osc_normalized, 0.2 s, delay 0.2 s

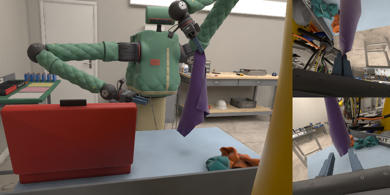R 569 -204 232, 48 87 -15, 88 -48 0, 36. L 687 21 500, 31 48 -82, -86 51 -2, 2. Base. Camera 1623 -450 504, -95 23 -22, 22 97 4

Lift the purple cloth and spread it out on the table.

[0.000, 0.000, 0.000, 0.000, 0.000, 0.000, 0.34, 0.009, -0.013, 0.000, 0.112, -0.097, -0.153, 0.99, 0.000, 0.000, 0.000]
